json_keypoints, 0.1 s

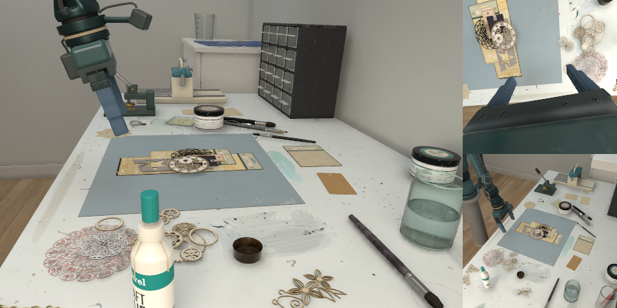R 397 -135 145, 28 5 -96, 8 -100 -2, 102. Camera 459 -712 296, 20 91 -35, 98 -20 4
{"arm": {"points": [363.3, -140.3, 260.5, 391.8, -73.8, 146.9, 402.1, -195.4, 143.9]}}

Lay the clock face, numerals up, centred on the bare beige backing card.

{"arm": {"points": [385.6, -108.4, 228.7, 425.6, -38.7, 120.8, 440.6, -159.7, 117.0]}}
